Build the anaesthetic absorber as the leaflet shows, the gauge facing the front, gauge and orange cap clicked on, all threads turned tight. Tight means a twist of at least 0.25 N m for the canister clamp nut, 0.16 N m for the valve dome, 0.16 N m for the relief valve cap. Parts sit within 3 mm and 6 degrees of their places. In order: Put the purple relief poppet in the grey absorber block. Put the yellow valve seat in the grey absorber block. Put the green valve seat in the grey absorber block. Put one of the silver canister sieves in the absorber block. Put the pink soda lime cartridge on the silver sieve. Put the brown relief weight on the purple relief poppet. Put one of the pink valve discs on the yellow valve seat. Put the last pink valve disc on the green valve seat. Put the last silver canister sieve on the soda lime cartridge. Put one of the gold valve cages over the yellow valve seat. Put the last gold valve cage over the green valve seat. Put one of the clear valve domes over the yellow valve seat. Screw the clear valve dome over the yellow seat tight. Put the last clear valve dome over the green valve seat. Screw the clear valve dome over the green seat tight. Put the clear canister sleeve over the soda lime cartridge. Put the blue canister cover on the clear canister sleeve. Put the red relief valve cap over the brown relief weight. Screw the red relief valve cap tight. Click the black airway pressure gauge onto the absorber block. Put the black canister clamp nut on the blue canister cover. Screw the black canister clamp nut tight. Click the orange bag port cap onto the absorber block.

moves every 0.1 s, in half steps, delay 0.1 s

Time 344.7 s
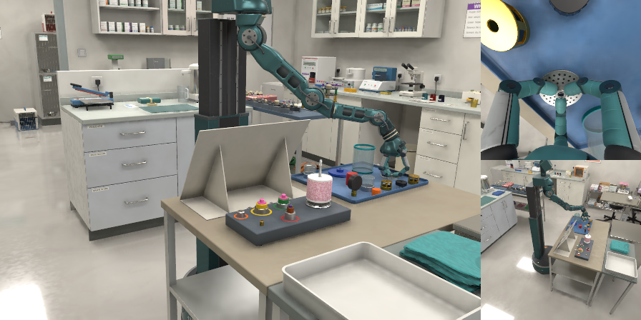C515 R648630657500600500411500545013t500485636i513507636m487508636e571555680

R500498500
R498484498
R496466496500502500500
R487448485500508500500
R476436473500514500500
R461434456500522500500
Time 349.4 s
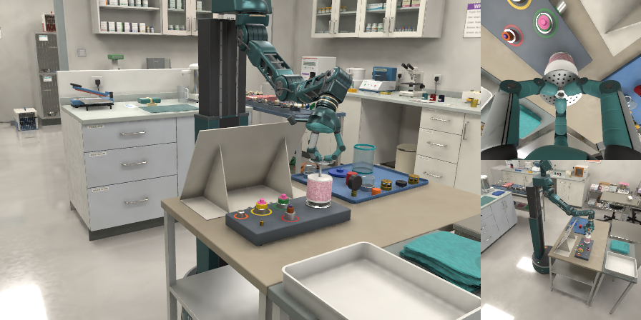C515 R556587555500600500566500575013t500485636i513507636m487508636e540541627

R500514500t500502499m504496497
R500522500
R500528500
R500534502
R500538500
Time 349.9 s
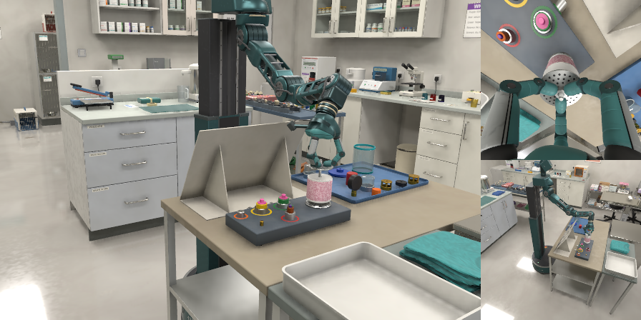C515 R556593555500600500566500575013t500485636i513507636m487508636e540541628

R500532500
R500522500
R500514500
R500508500t500501499i497498498m503497498
Rt500501500i499499500m501499500
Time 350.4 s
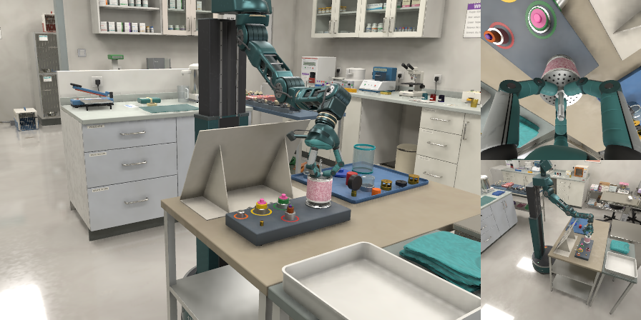C515 R556599555500600500566500575013t500485636i513507636m487508636e540542628

Rt500499500i501500500m499500500
R500502500t500499500i501501500m499501500
Rt500498500i502501500m498501500
Rt500497500i503501500m498501500
Rt500494500i505503500m495503500
Rt500494501i506503501m495503501
Rt500494501i506503501m494503501
